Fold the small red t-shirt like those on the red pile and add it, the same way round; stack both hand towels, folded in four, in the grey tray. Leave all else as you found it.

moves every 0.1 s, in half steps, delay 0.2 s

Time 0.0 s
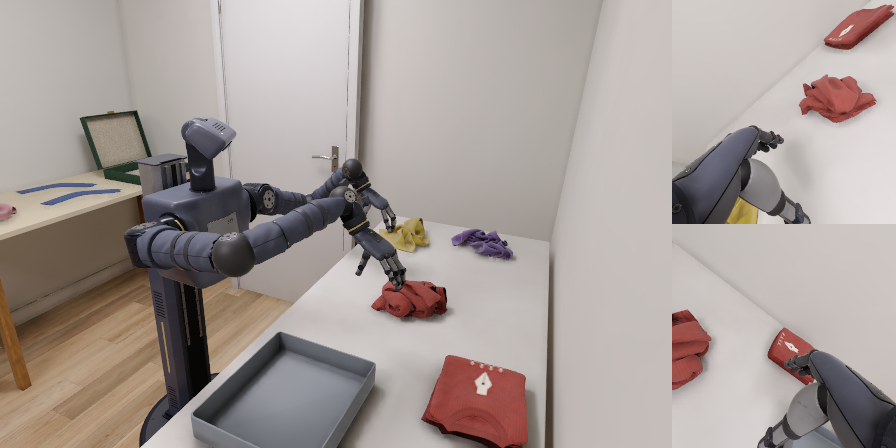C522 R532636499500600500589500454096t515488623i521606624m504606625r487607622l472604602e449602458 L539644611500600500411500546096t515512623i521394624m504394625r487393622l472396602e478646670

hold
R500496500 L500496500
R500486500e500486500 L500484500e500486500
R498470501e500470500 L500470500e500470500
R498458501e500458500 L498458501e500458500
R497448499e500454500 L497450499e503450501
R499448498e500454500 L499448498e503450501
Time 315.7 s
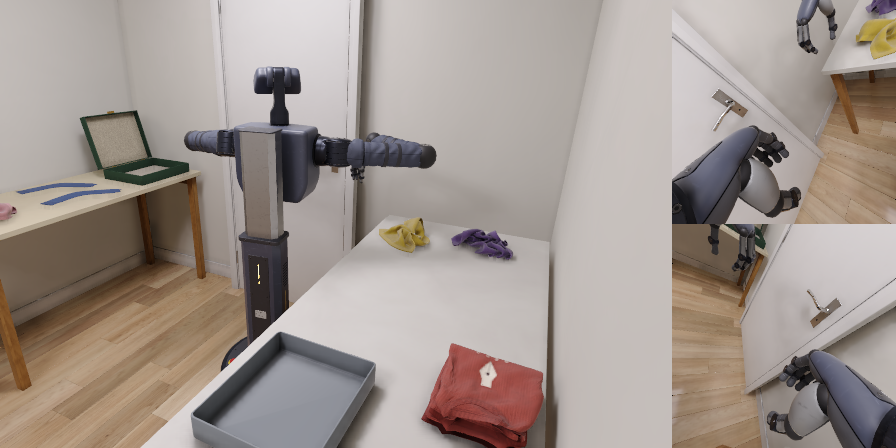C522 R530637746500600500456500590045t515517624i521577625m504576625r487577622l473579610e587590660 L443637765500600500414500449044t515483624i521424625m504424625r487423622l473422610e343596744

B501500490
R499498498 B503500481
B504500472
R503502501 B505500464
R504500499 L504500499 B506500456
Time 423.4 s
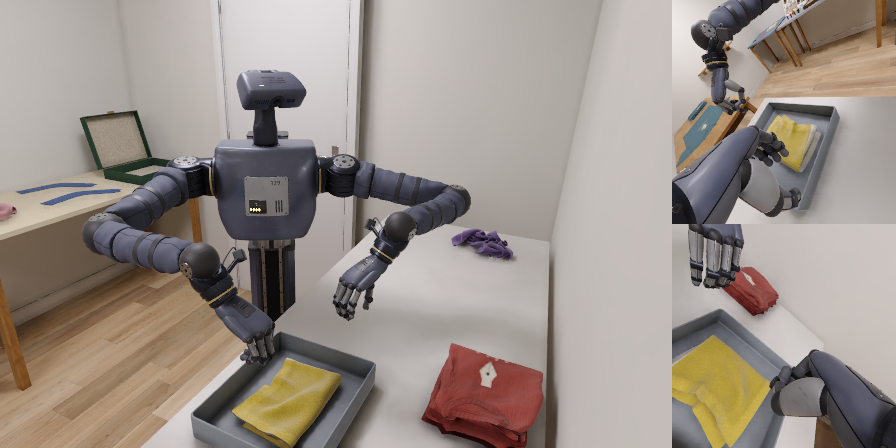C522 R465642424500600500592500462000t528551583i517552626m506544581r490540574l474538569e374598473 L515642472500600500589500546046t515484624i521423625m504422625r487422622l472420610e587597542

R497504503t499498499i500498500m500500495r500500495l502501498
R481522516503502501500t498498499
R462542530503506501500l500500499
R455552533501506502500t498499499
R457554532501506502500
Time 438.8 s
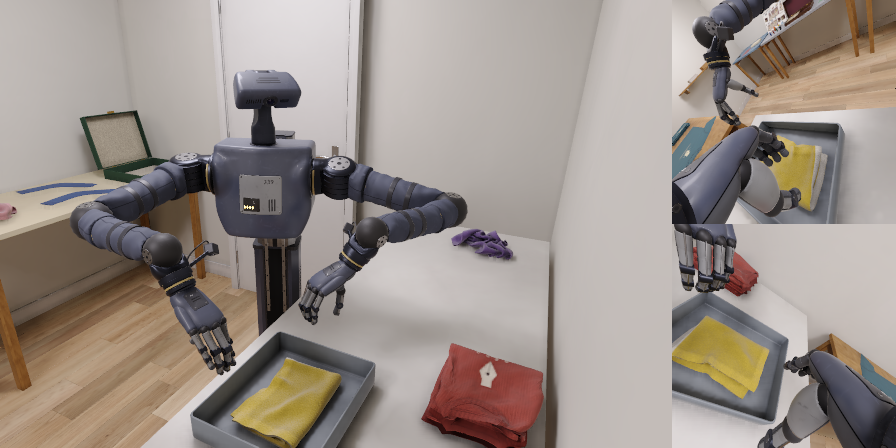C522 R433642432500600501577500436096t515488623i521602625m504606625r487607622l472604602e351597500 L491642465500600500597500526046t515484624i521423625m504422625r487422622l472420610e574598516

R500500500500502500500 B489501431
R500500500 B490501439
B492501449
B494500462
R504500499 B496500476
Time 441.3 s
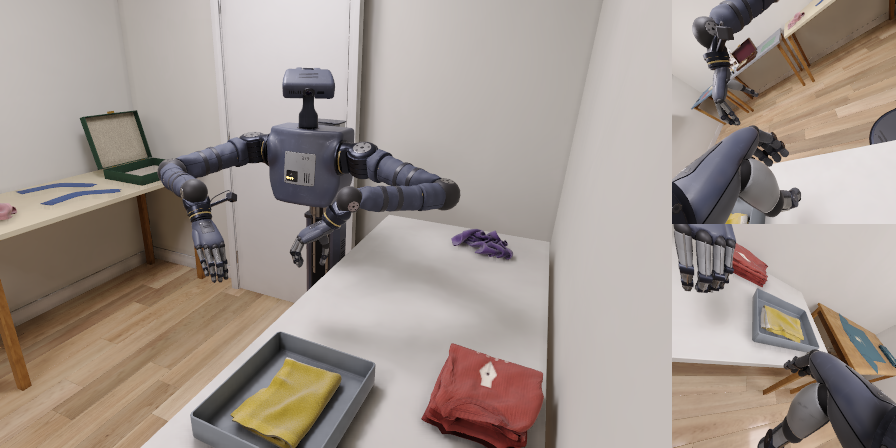C522 R421641520500600500553500415096t515488623i521603625m504606625r487607622l472604602e364597606 L486641534500600500600500495046t515484624i521423625m504422625r487422622l472420610e583597558

B501500518
B500500524
R504498500 B500500530
B500500535
L502500499 B500500540
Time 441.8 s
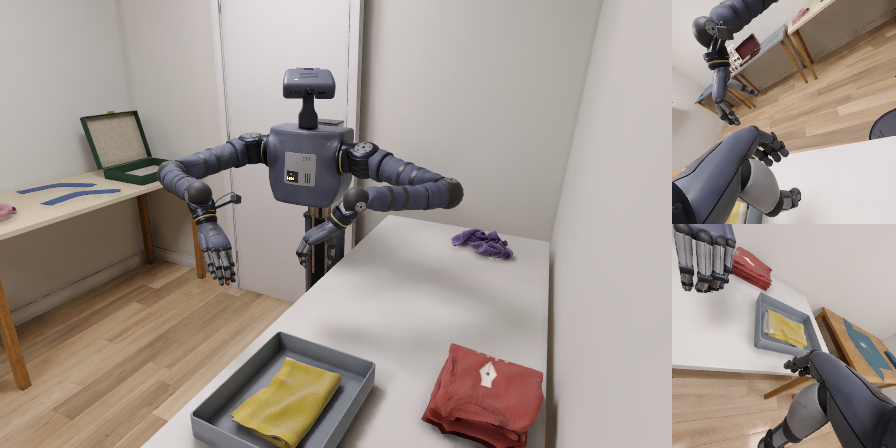C522 R429642515501600500558500419096t515488623i521603625m504606625r487607622l472604602e368597597 L493642533500600500600500501046t515484624i521423625m504422625r487422622l472420610e590597565

B500500544
L501500502500498500500 B500500549
L501500502 B500500554
B500500559
B500500563
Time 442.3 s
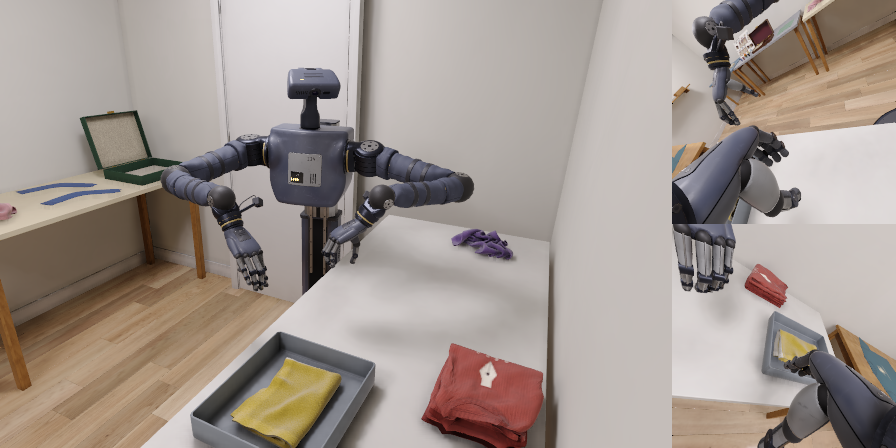C522 R453642508500600500571500429096t515488623i521603625m504606625r487607622l472604602e380597578 L513642537500600500598500518046t515484624i521423625m504422625r487422622l472420610e604597585

R503500501 B500500567
B500500570
B500500573
B500500576
L501500502 B500500579
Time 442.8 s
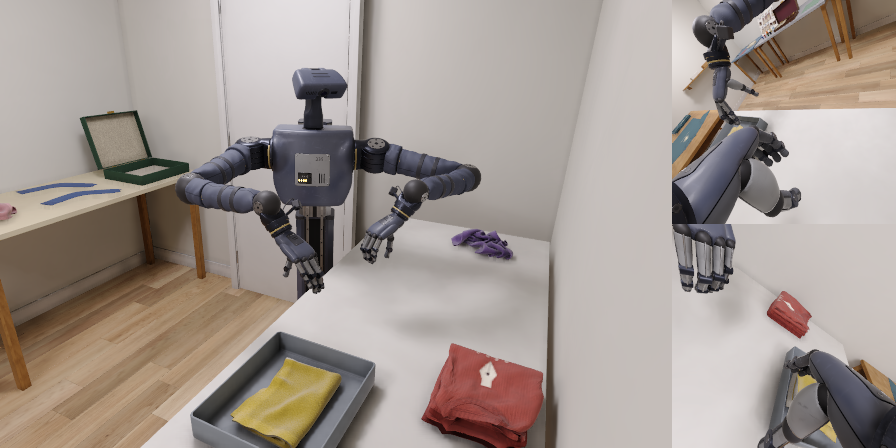C522 R490642506500600501586500449096t515488623i521603625m504606625r487607622l472604602e403597555 L541642548500600500591500542046t515484624i521423625m504422625r487422622l472420610e618597619

B500500581
B500500583
B500500585
B500500587
B500500587
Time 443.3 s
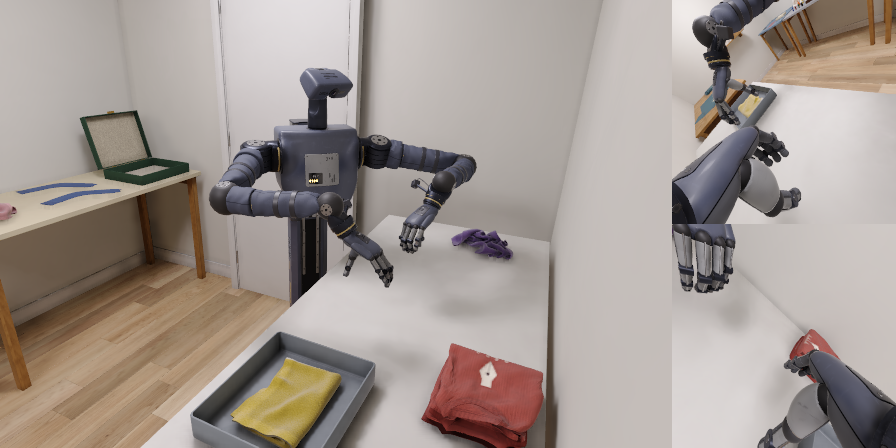C522 R534642515500600501597500477096t515488623i521604625m504606625r487607622l472604602e437597536 L570642571500600500575500567046t515484624i521423625m504422625r487422622l472420610e622597661

B500500587
B500500587
B500500587
B500500586
B500500585
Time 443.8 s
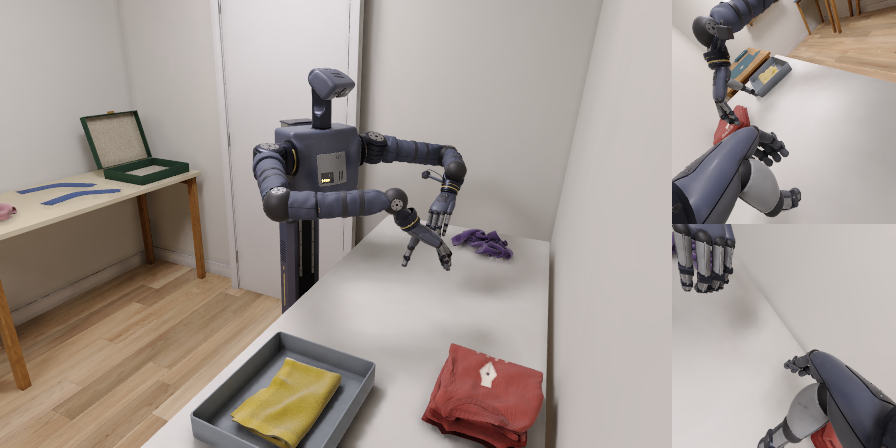C522 R576642539500600501600500509096t515488623i521604625m504606625r487607622l472604602e477597527 L593642603500600500549500587046t515484624i521423625m504422625r487422622l472420610e613597706

B500500584
B500500582
B500500579
B500500577
B500500574
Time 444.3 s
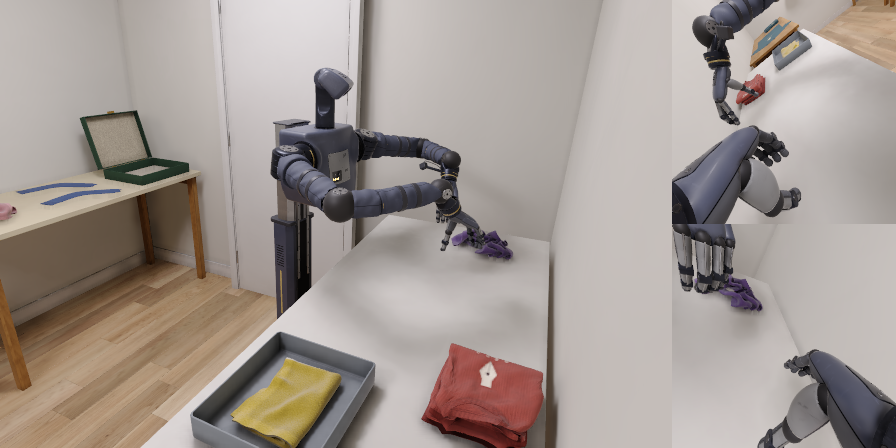C522 R608642574500600501592500540096t515488623i521604625m504606625r487607622l472604602e517597532 L603642640500600500520500598046t515484624i521423625m504422625r487422622l472420610e591597744

B500500570
B500500566
B500500563
B500500559
B500500554
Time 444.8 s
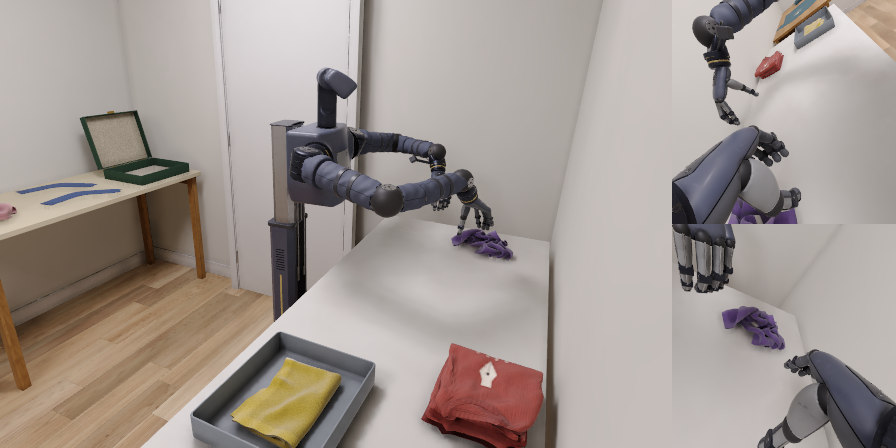C522 R624642610500600500578500562096t515488623i521604625m504606625r487607622l472604602e547597545 L603642673500600500493500600046t515484624i521423625m504422625r487422622l472420610e564597769

R499500498 B500500549
L501498497 B500500545
B500500540
B500500534
B500500529
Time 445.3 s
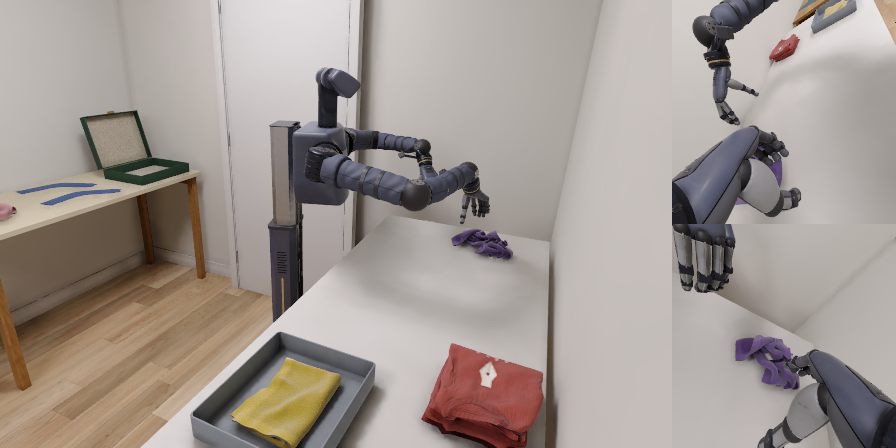C522 R630642638500600500565500576096t515488623i521604625m504606625r487607622l472604602e566597559 L597642695500600500475500597046t515484624i521423625m504422625r487422622l472420610e543597782

L499500498 B500500524
B500500518
R500500496 L499500498500502500500 B500500512
B500500506
L501500497
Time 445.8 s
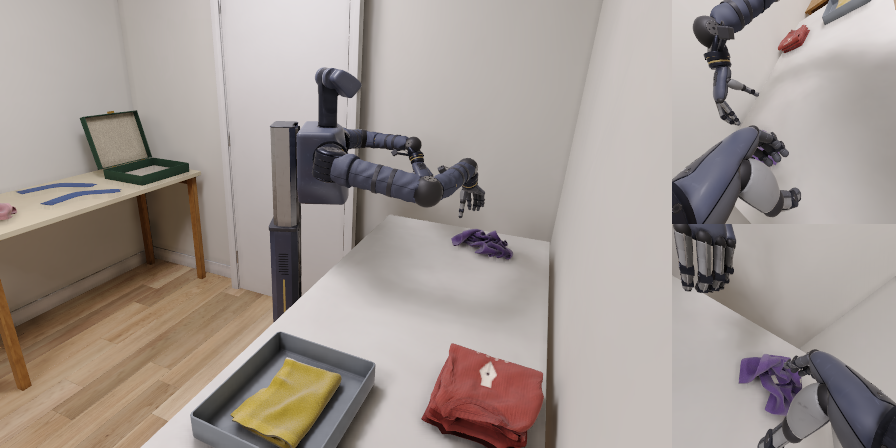C522 R631642652500600500557500582096t515488623i521604625m504606625r487607622l472604602e573598566 L593642706500600500466500594046t515484624i521423625m504422625r487422622l472420610e532597786

hold
hold
hold
hold
hold
hold
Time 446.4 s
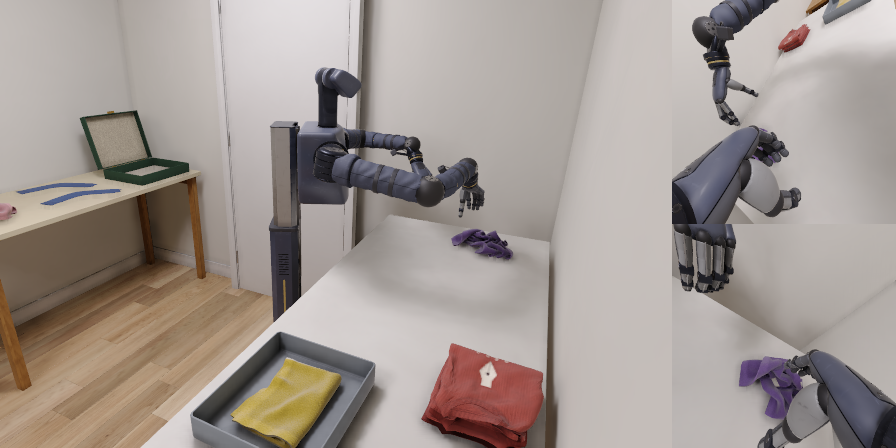C522 R631642652499600500557500582096t515488623i521604625m504606625r487607622l472604602e573598566 L593642706500600500466500594046t515484624i521423625m504422625r487422622l472420610e532597786

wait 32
R517504483501506497500t500504501i500498501m500498500r500498500l500499501 L532504488500488500500t500498500i500501500m500501500r500502500
R534508465503514497500t500515501i500490501m500490500r500490500l500493504 L563508475500476500500t500495500i500505500m500505500r500505500l500503500
R542510458503518497500t500516501i500488500m500488500r500489500l500492504 L576510470500470500500
R540510461503518497500t500513500i500489499m500488500r500489500l501492504 L573510472500470500500i500501500m500501500l500504500
R534506465502516495500t500512500i500490499m500488500r500489500l501492503 L566508477500470500500t501488498i500505499m500502500
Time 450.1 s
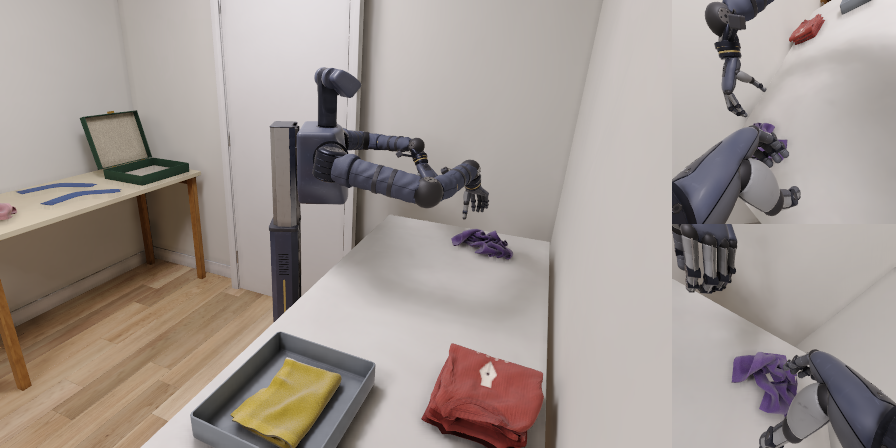C522 R637643646501600502564498577080t515501624i521595626m504597625r488598622l472599605e572599564 L604643702500600500453500588039t515480624i521426625m504426625r487426622l472423610e540600782

R531506469504516494500t500514500i500487500m500488500r500489500l500492503 L560506479502470499500t500497500i500502500m500501500
R529506469505518496500t500514500i500486500m500488500r500489500l500491502 L557506480501470497500t500491498i500506499m500504499
R530506471503518497500i500488500m500488500r500488500l500486501 L554506479499470498500t499506501i500498501m500500501
R527504475502516495500t500502500i500495500m500490500r500488500l500488500 L550506480500470500500m500499501
R521504477502516495500t500501500i500497500m500495500r500495500l500491500 L545506483500470500500e530500473
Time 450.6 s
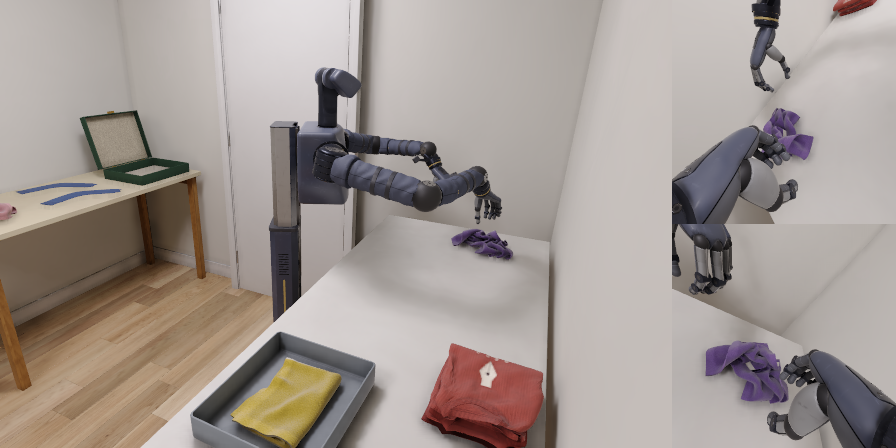C522 R647645637506600504576492565041t515520624i521574625m504577625r488579622l473580610e571600561 L622645696500600500428500570030t515474624i521430625m504428625r487427622l472425610e551603774

R520504479502518495500t500501500m500500499r500496500 L539504485499470498500i500499500
R518504480503518497500t501512498i500493499m500498499 L535502486501470497500
R515504483503516497500t500502500i500499500m500499500 L531504490502470499500
R514502486504516494500t501510498i500495499m500495500 L527504492500470500500
R511502489502516495500t500495501i500503501m500500501 L521502492500470500500
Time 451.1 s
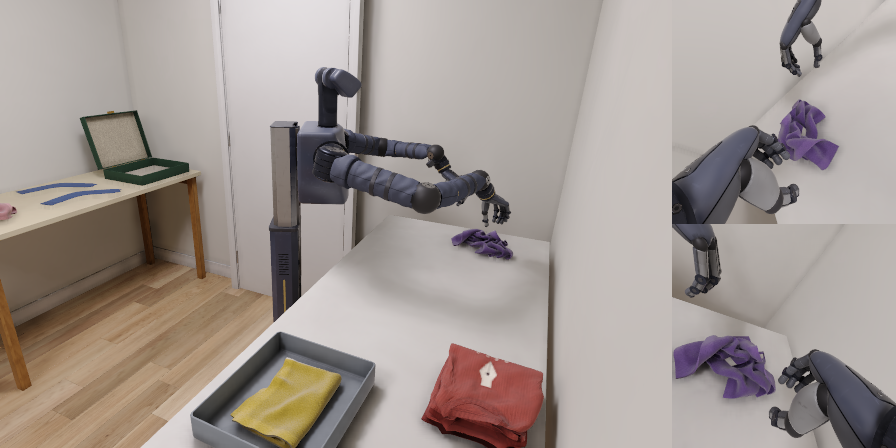C522 R652646632510599506584488553030t515526624i521570625m504573624r488573622l472574610e570601560 L631646692500600500413500550036t515479624i521428626m504427626r487427622l472425610e559604766

R508502493502516495500e499498496 L515502494502470499500
R503502497503516497500 L509500496502470499500
R500500496503516497500 L506500498500472500500
R501500497501510497500 L503500497499484498500
hold
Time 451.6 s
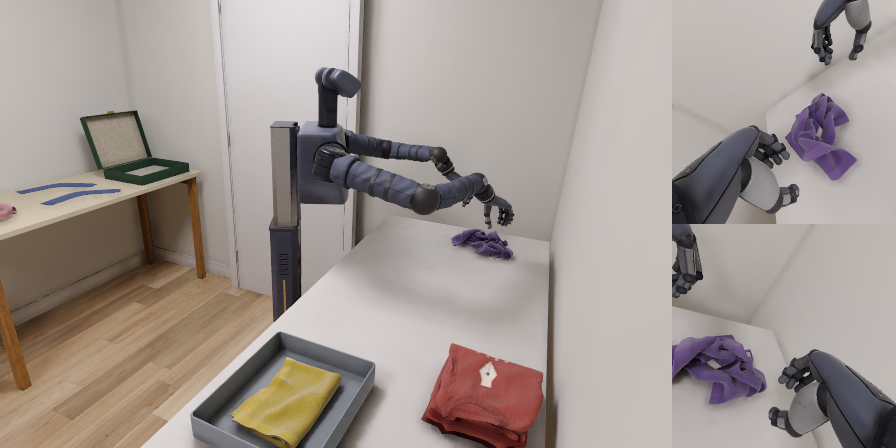C522 R654647630515599507590483539036t515522624i521572626m504572625r488573622l472574610e569602559 L635647691500600500403500524036t515479624i521428626m504427626r487427622l472425610e563606762

L498500501500500500500
hold
hold
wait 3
R499498503 L499500503
hold
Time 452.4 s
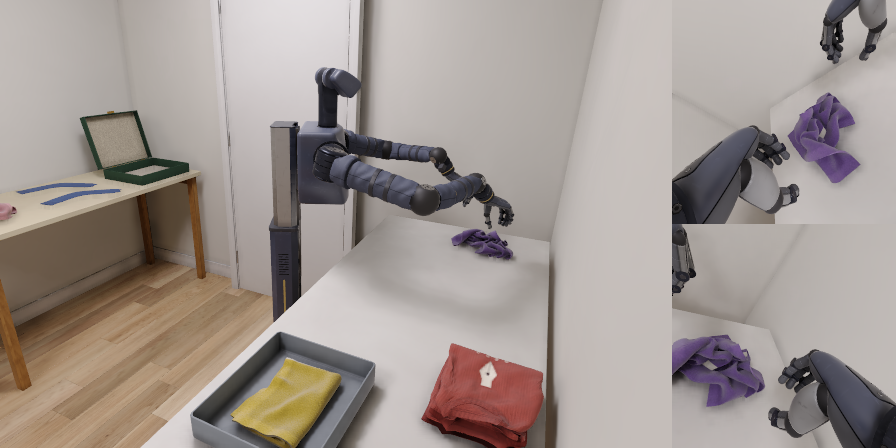C522 R654647630516599506591483538036t515522624i521572626m504572625r488573622l472574610e569602559 L635647691500600500402500522036t515479624i521428626m504427626r487427622l472425610e563606761

hold
R500500500
hold
R500500494t500501500i500499500m500499500r500499500 L500502496500498500500t500496500i500504500m500504500r500504500l500503500
R500500461500496500500 L503504480500488500500t501492499i500505499m500503499l500504500
R502500428500492500500 L506508459501478497500t500497500i500503500m500504500l500502500
R502500411502490499500 L508510448500472496500t501491498i500505499m500503499l500502500
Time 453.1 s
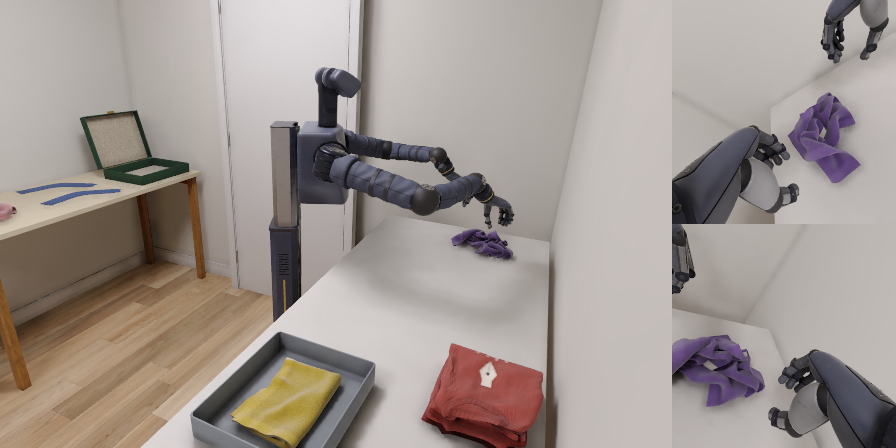C522 R654647628516599506590483539035t515522624i521572626m504572625r488572622l472574610e568602557 L635647690500600500402500518030t515475624i521431625m504430626r487430622l472427610e564606760

R503500413502488499500 L509514447500472496500t500501500i500499500m500501500e531508447
R502500422500488500500 L511516451500472496500i500499500
R502500433500490500500 L512516453500472496500
R503500441500490500500 L510518455500472496500
R503500447500488500500 L510518455500472496500
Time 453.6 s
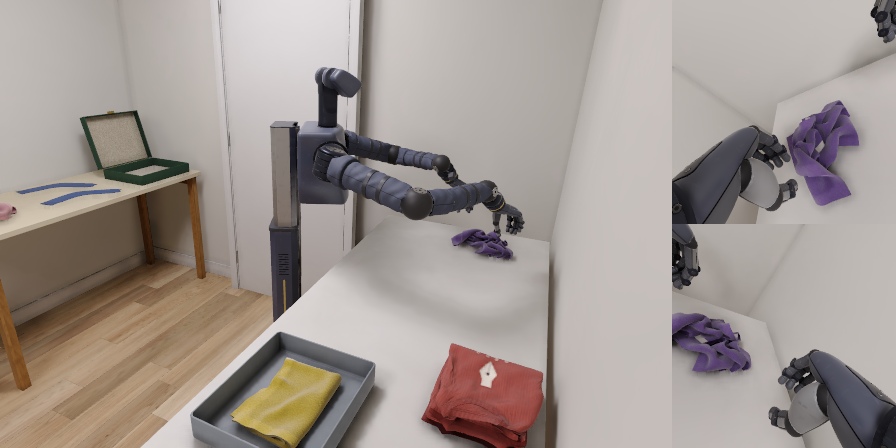C522 R655647606516598509586482548034t515523624i521571625m504572625r488572622l472574610e560601546 L638651676504600500400504492027t515474624i521432625m504432625r487431621l472429610e572610745

R504500455500488500500 L512518453500472496500
R503500464500490500500e498498494 L513520452500472496500t500498500i500503500m500503500r500503500l500503500
R505500474500490500500e499498498 L515524451502474495500t500494499m500502500
R505500481500492500500e503498501 L516526449502474495500t500498500m500502500
R504500483500494500500e505498502 L519528445504474494500t501493498i500503499m500502499
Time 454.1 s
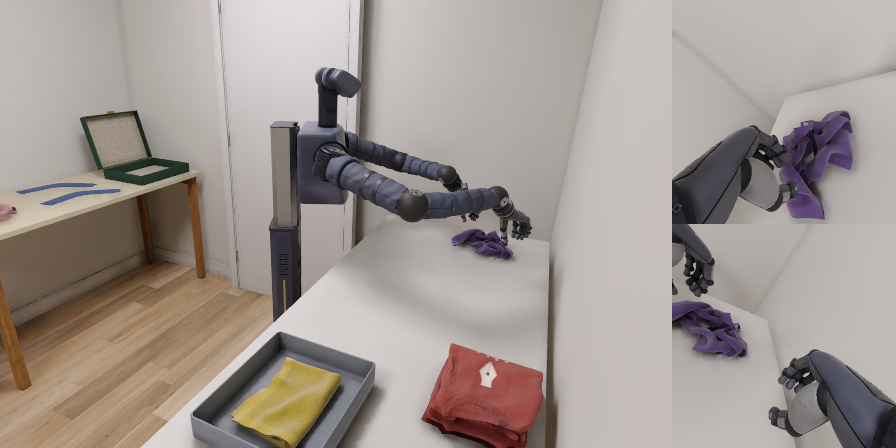C522 R656647595515598510581482556034t515523624i521571625m504572625r488572622l472574610e558601543 L642657664507600502406508467023t515472624i521434625m504434625r487433621l472431610e577614726

R504498483498494501500e503502503 L521530444504474494500t501485496i500508498m500505499
R503498486500492500500 L520532447504474494500t500499500i500501500m500501500
R503500490500492500500 L519532454502474495500t500496499i500503499m500502499e495492405
R503500492500494500500 L513530467502472495500t499510503i500495502m500497501e495482414
R503500497500494500500 L509526479503474492500m500498501e488488425
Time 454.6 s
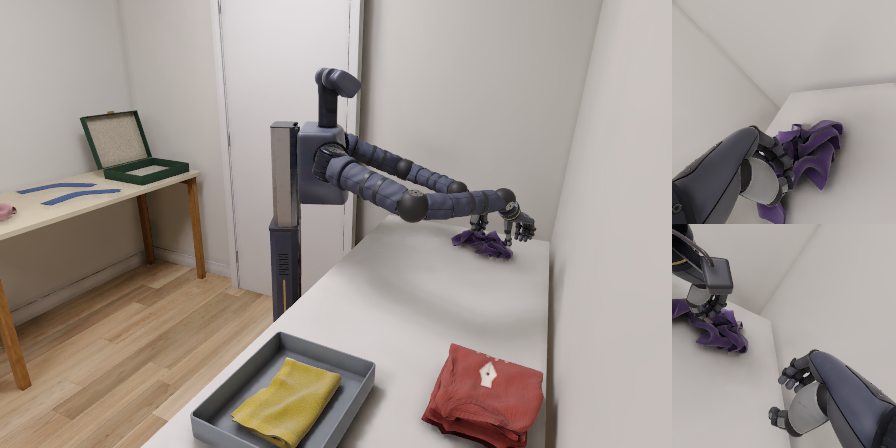C522 R657647591514598511577482562034t515523624i521571625m504572625r488572622l472574610e558602544 L647665650510599508417513445011t516464622i521438624m504437624r487434621l472432610e577615701

R500500500 L505526490502484495500
L501524497i500499500
L501524502
L499522503t500501500
L498518501
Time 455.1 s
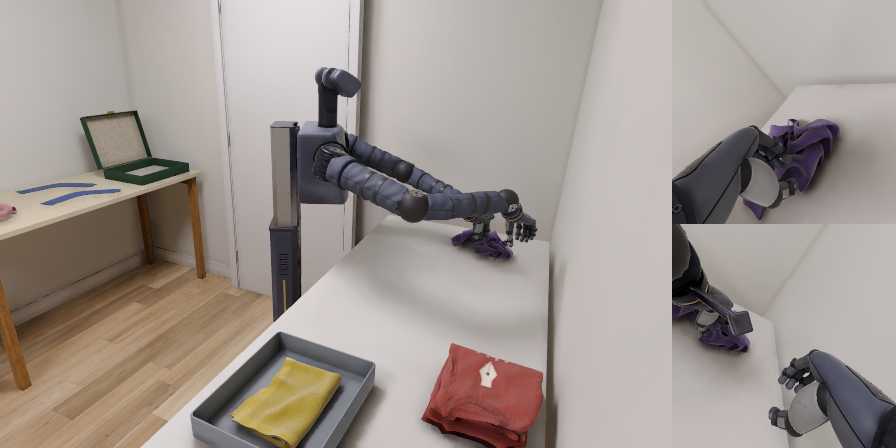C522 R657647591513598512575482564034t515523624i521571625m504572625r488572622l472574610e559602545 L649672647512599511425516436021t515471624i521435626m504435625r487434621l472432610e575614689

L500512500
hold
hold
hold
hold
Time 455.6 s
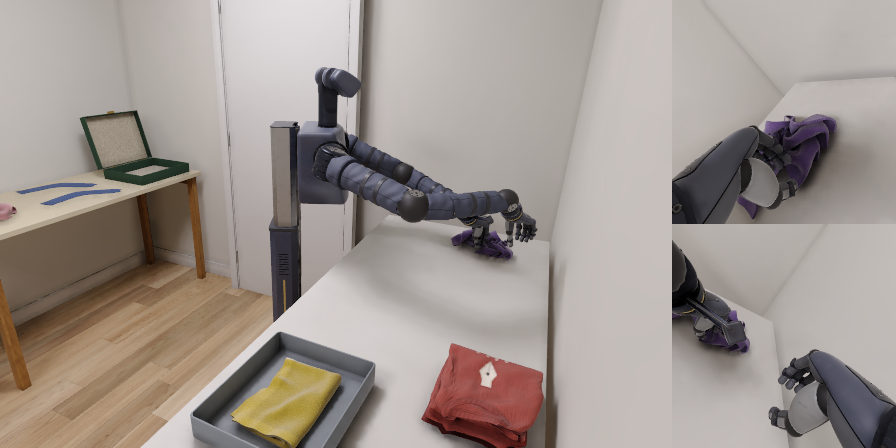C522 R657647591513598512575482564034t515523624i521571625m504572625r488572622l472574610e559602545 L648675647512599511425516436022t515472624i521435626m504435625r487434621l472432610e574616688

L499508498
L496516495
L493520494
L496520495
L497520499
L500520500
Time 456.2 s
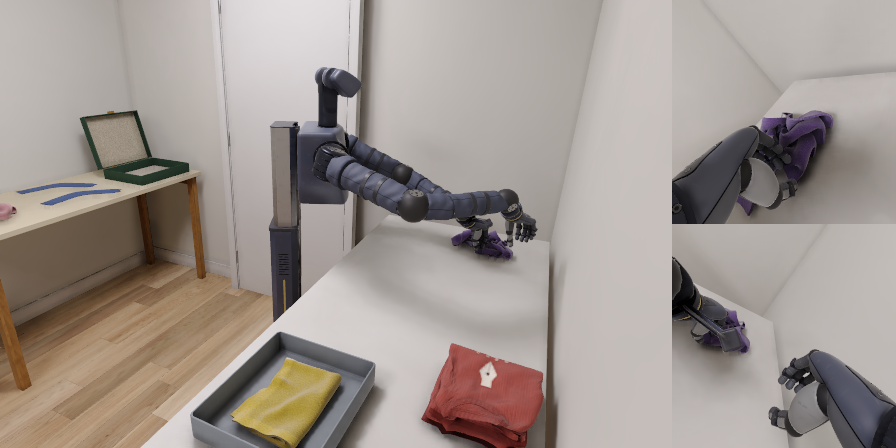C522 R657647591513598512575482564034t515523624i521571625m504572625r488572622l472574610e559602545 L648679646512599511425516436022t515472624i521434626m504435625r487434621l472432610e573617686

L501520502
L503520501
L504512505
L507508506t500499500i501500500r500503500l500503500
L507508506500500500500t501495499i500502500m500501500r500506500l500506500
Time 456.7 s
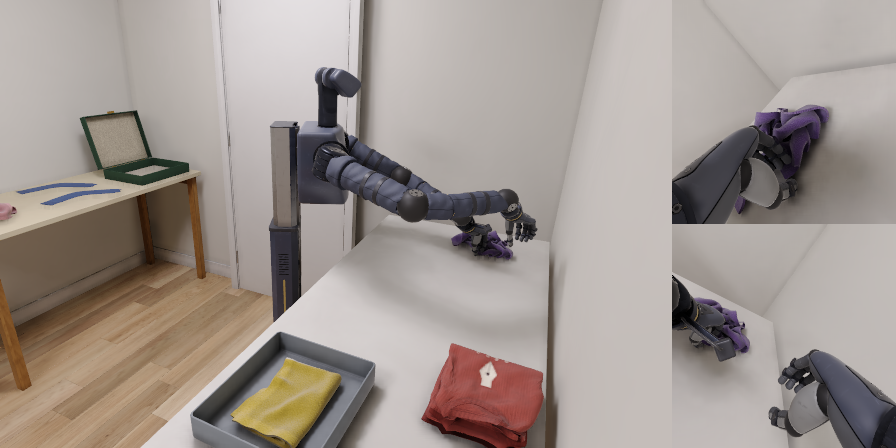C522 R657646591514598512575482564034t515523624i521571625m504572625r488572622l472574610e559602545 L648683646513599511425517436021t515472624i521435625m504436625r487434621l472432610e571619684

L504508505502500499500t500497500m500501500r500502500l500502500
L502508506502500499500t501494499i500502500r500504500l500504500
L501508504502500499500t500499501i500501501m500501501r500499500l500500499
L501508504501500497500t501493498i500503499m500501500r500504500l500504500
L501508504503500497500t502483494i500508497m500504499r500504500l500503500
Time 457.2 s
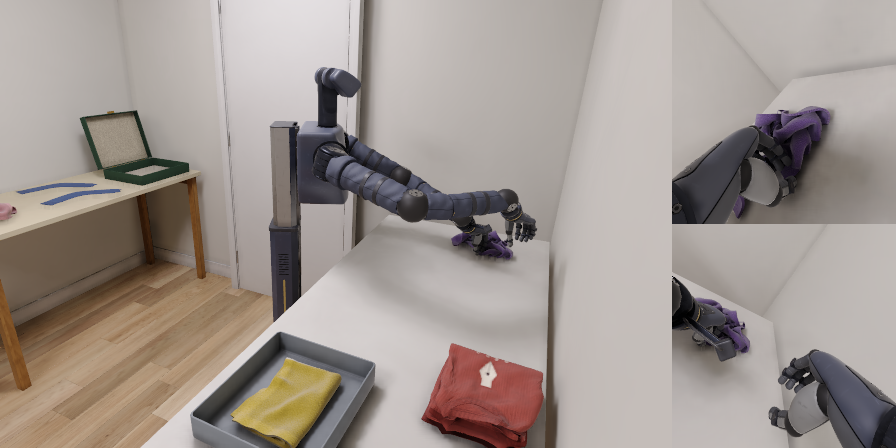C522 R657647591514598512575482564034t515523624i521571625m504572625r488572622l472574610e559602545 L649683647514598512425519436013t515467624i521439625m504439624r487439622l472437609e571619683

L501508504505500496500t503472488i499514495m500507498r500505500l500504500
L501506502508500493500i499514495
L501508504508500493500m500505498
L502510506508500493500i500515495m501506498r500501500l500502500
L502510506508500493500t502483492r500501500
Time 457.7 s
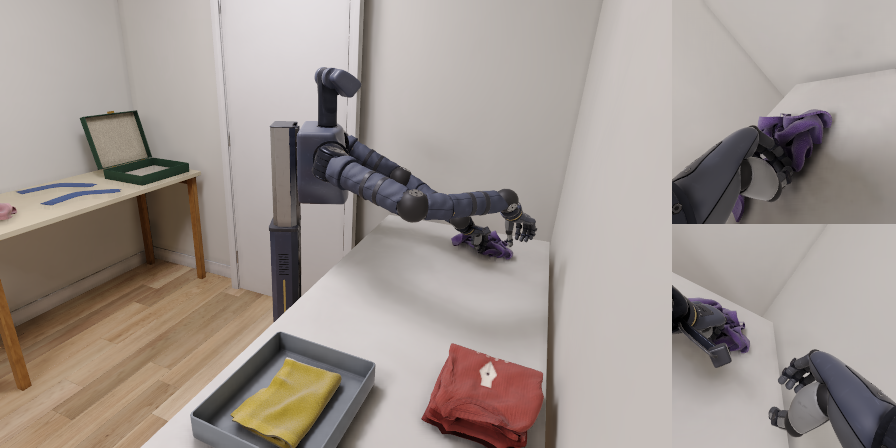C522 R657647591514598512575482564034t515523624i521571625m504572625r488572622l472574610e559602545 L650682647521596517427527438000t517454620i520441624m504442624r487444622l472441609e570620682

L502512506508498493500r500502500l500502500
R503502501 L500512506505498496500t501482491i499516494m500507497
Lt501482491r500502500l500502500
L500506504i498516494
Lt501481491
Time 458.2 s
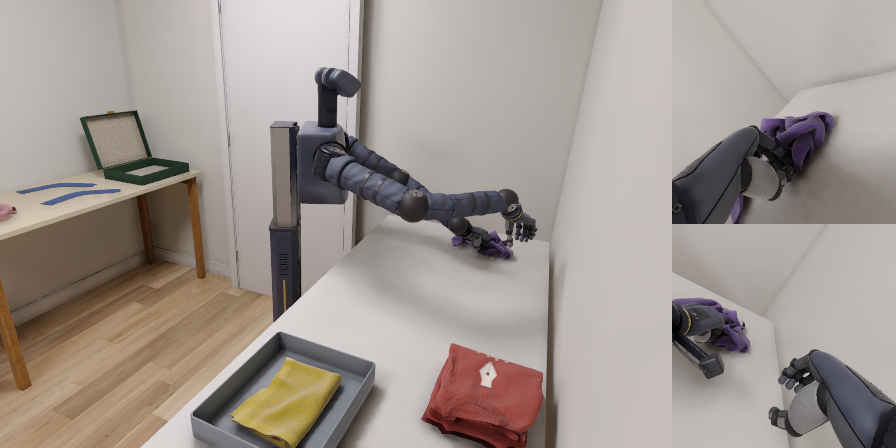C522 R657647591514598512575482564034t515523624i521571625m504572625r488572622l472574610e559602545 L651683648526594522429535439000t518454621i522442625m504443624r487446622l472444609e568620679

R500500500 Lm500507498r500501500
Li499516493m500508497l500501500
Lt502480490i499516494r500501500
Lm501508497r500501500l500501500
hold
Li499515494m501508497r500501500l500501500
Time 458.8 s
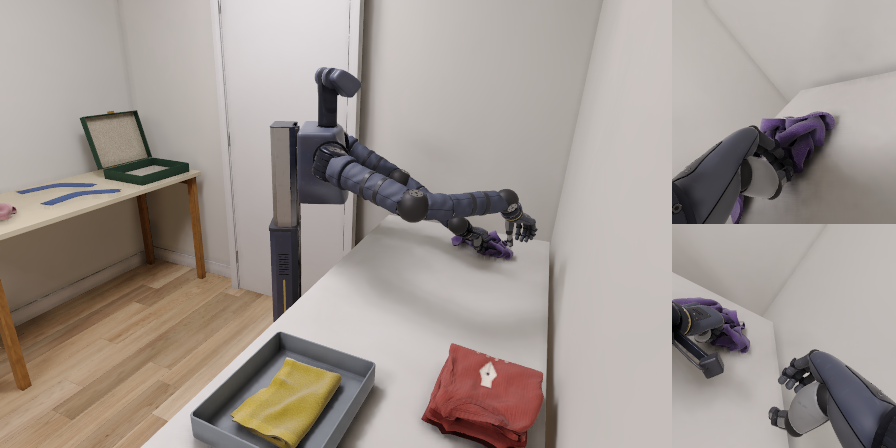C522 R657647591514598512575482564034t515523624i521571625m504572625r488572622l472574610e559602545 L651683648526594522429534439000t517452620i521445624m503444624r487448622l472446609e568620679

Lt501482490r500501500
Lr500501500l500501500
Li499517493r500501500
L499504503l500501500
L496496500499500503500
L493488498497500503500
L489482498497500503500
L484478498497500503500
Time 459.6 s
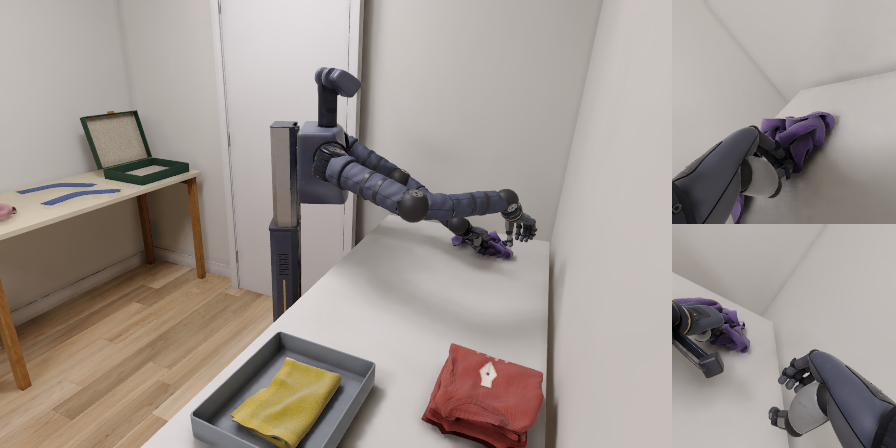C522 R657647591513598512575482564034t515523624i521571625m504572625r488572622l472574610e559602545 L650682648525594522428534439000t517451620i521444625m504446624r487450622l472448609e569620681

L478476493496500506500
L473476496496502506500e518490536
L471478498496502506500
L476484499496502506500
L487492499
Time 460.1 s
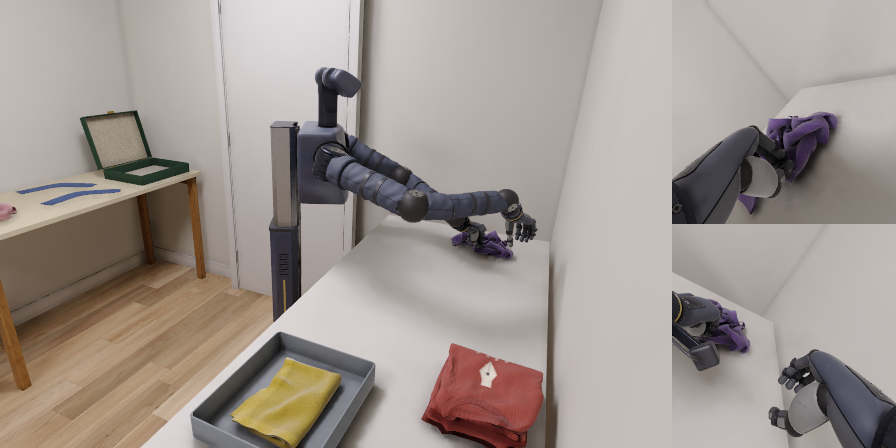C522 R657647591513598512575482564034t515523624i521571625m504572625r488572622l472574610e559602545 L644676647522596518426529439000t516450620i521445625m504447624r487450622l472448609e573619690

L496498500
hold
hold
hold
hold
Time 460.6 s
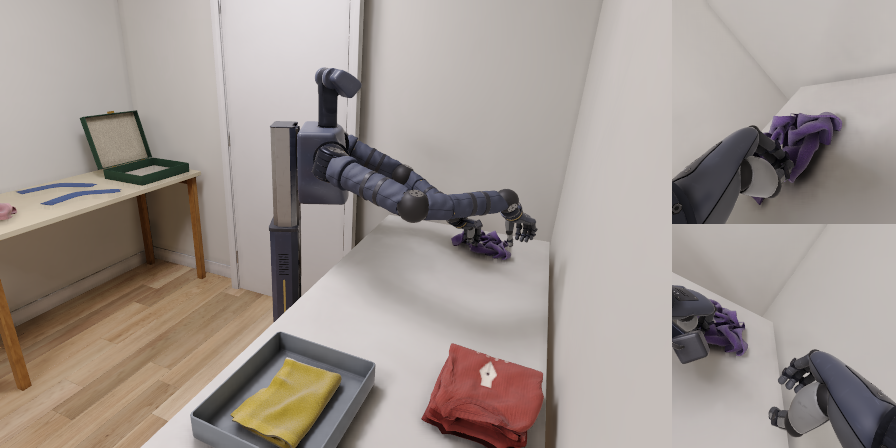C522 R657647591513598512575482564034t515523624i521571625m504572625r488572622l472574610e559602545 L642675646520597517426526439000t516450620i521445625m504447624r487450622l472448609e574619692

L477496502500502500500
L457494506498504501500
L450494509498504501500
L448496510499504503500
L445496508501506502500
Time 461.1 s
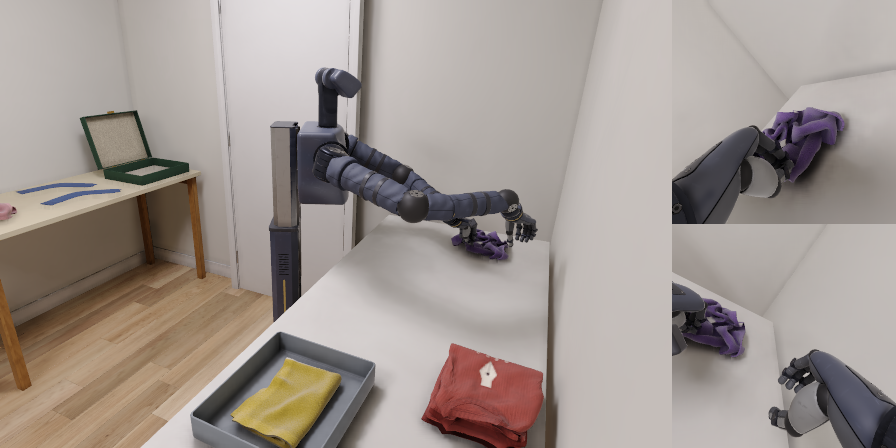C522 R657647591513598512575482564034t515523624i521571625m504572625r488572622l472574610e559602544 L635674647520597516424526440000t516450620i521445625m504447624r487450622l472448609e574620698

L445496508
L446498510499504503500e499506530
L442500512499504503500e499506530
L437500514499506503500e497510531
L431502516499506503500
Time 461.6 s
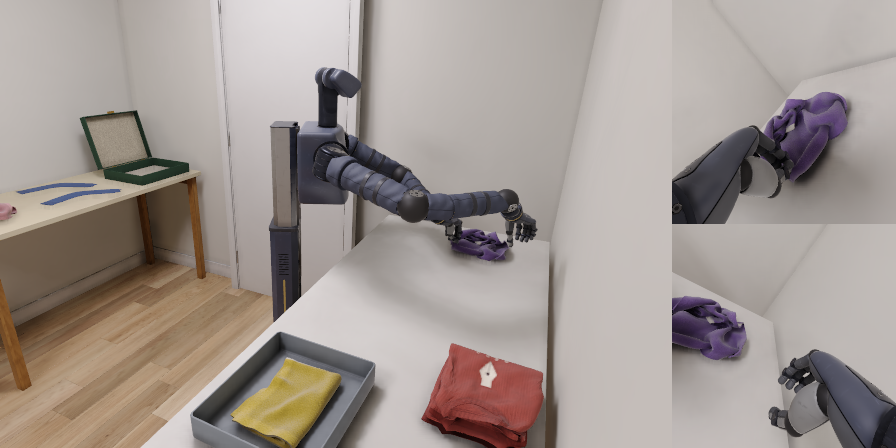C522 R657647591513598512575482564034t515523624i521571625m504572625r488572622l472574610e559602545 L620673650520597514421524443000t516450620i521445625m504447624r487450622l472448609e574623707

L424502519499508503500e493514533
L417502517499508503500e509482524
L417502517499508503500e526444511
L420502520501506502500e530430501
L427504522501506502500e522444496
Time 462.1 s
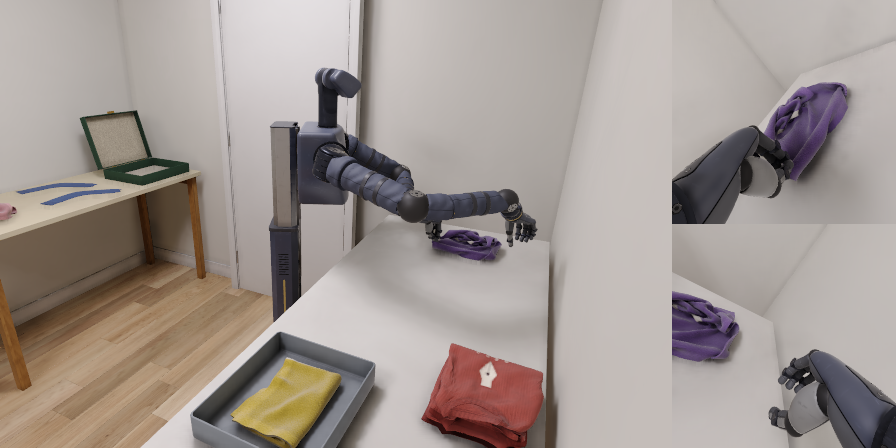C522 R657647591513598512575482564034t515523624i521571625m504572625r488572622l472574610e559602545 L599674654520597511417523449000t516450620i521445625m504447624r487450622l472448609e576620715

L436504518501506502500m500506498e515462494
L454502514500506504500e509474496
L471500507500506504500r500501500
L486500503t503482491l500501500
Li498517493m501505497
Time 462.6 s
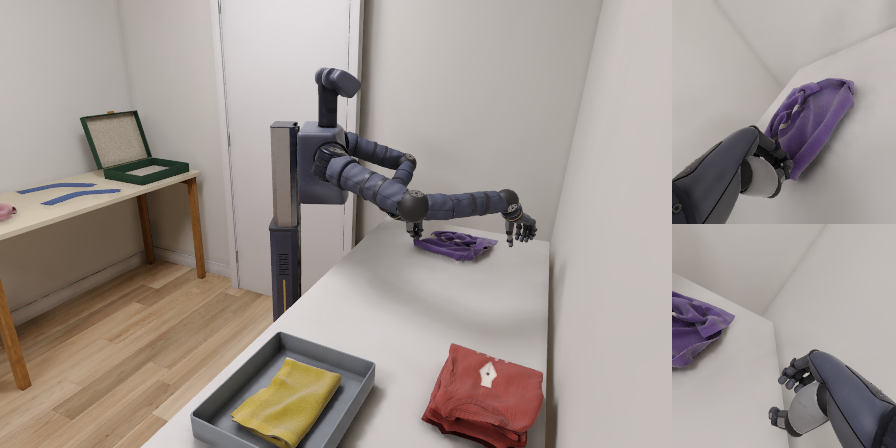C522 R657647591513598512575482564034t515523624i521571625m504572625r488572622l472574610e559602545 L584674658519598510414521454000t516450620i521445625m503448624r487450622l472448609e579611714

hold
Lt503482490m501506497
Lr500501500
Li501519492
hold
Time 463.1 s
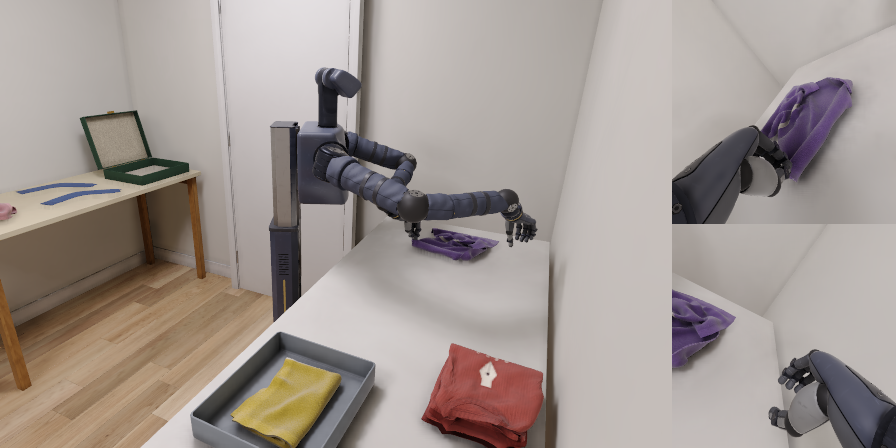C522 R657647591513598512575482564034t515523624i521571625m504572625r488572622l472574610e559602545 L584675658518598510413521454000t516450620i519443626m504448624r487451622l472449609e579611714

hold
hold
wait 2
R472502526496486501500t500495500i500505500m500505500r500505500l500504500
R447504553494472502500t500487500i500513500m500513500r500512500l501509500
R438508561493466503500r500512500
